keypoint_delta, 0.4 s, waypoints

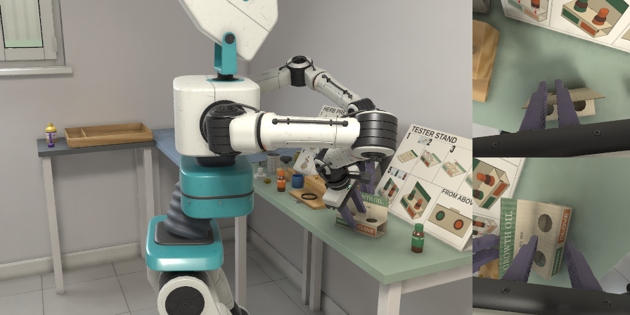R 351 538 1347, 43 79 44, -55 62 -56, 47. L 396 482 1421, 17 97 16, 70 0 -72, 15. Base. Camera 587, 0 26 97, 100 0 0

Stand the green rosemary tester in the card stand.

R544458451452535502475513470 L461484558495501496495501496 B500500500
